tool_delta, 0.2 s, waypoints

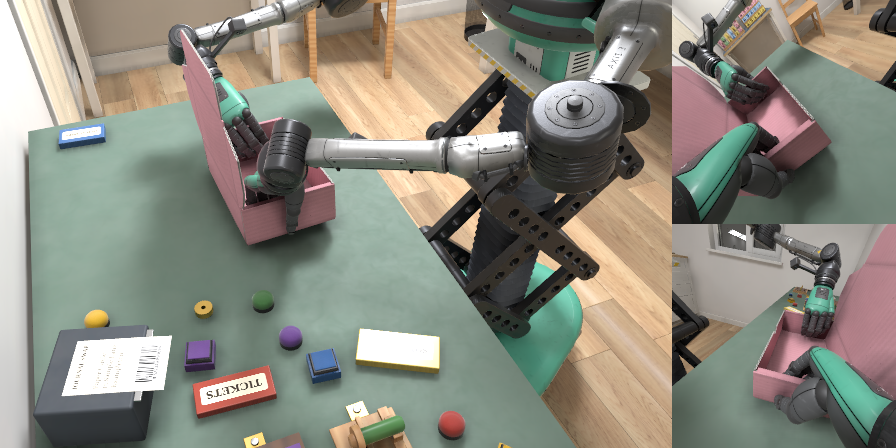R -135 639 918, 50 87 2, 31 -16 -94, 4, tips 13 35 124, 19 53 124, 5 55 124, -12 56 120, -29 58 109. L -76 642 702, 4 100 -6, 35 -7 -93, 4, tips 15 -36 124, 20 -55 125, 4 -55 125, -12 -54 122, -28 -53 109. Base. Camera 1482, 0 68 74, 100 0 0

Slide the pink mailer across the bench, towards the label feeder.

R501500500500500500496t507524491i500485493m500496497r500499500l500499500 L501499499500500499496t503474488i500512494m501506496r501506497l500501500 B506500501
